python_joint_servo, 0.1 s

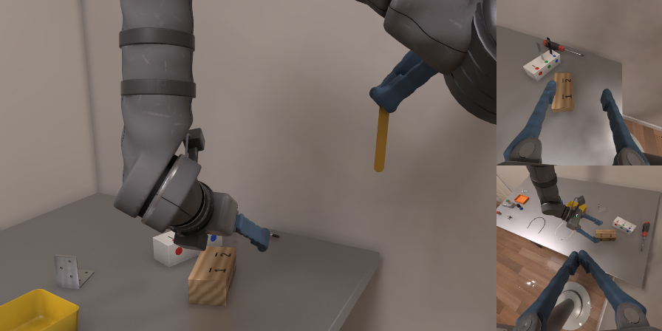R joints 149 -14 -114 108 23 15 -71, 242 317 343, -13 69 -71, 99 17 -1, 0. L joints 149 50 114 128 -62 -78 19, 301 527 122, 80 -16 -57, -19 -98 0, 96. Camera -380 412 431, 95 12 -28, 12 -99 0
right.servo_j([2.601, -0.236, -1.993, 1.883, 0.408, 0.268, -1.242])
right.gripper.move(0.000)
left.servo_j([2.608, 0.872, 1.997, 2.234, -1.086, -1.367, 0.338])
left.gripper.move(0.096)

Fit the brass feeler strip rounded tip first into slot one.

right.servo_j([2.601, -0.237, -1.993, 1.882, 0.407, 0.269, -1.242])
left.servo_j([2.610, 0.962, 2.057, 2.218, -0.914, -1.305, 0.259])
